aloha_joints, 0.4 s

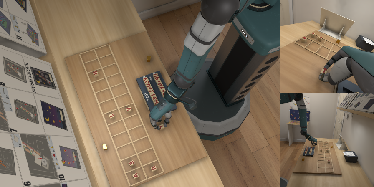R joints -24 63 114 -39 32, 517 241 41, 1 35 -94, 100 -1 0, 8, tips 15 29 125, 15 61 125, 7 44 71. Torso joints 779. Base. Camera 753 526 1206, -17 -35 -92, -92 38 2
[-0.426, 1.102, 1.988, -0.677, 0.556, 0.08, 0.015, 0.029, 0.125, 0.015, 0.061, 0.125, 0.007, 0.044, 0.071, 0.779, 0.000, 0.000, 0.000]

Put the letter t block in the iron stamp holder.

[-0.438, 1.056, 1.965, -0.543, 0.289, 0.00, 0.015, 0.033, 0.124, 0.016, 0.059, 0.125, 0.007, 0.044, 0.071, 0.779, 0.000, 0.000, 0.000]
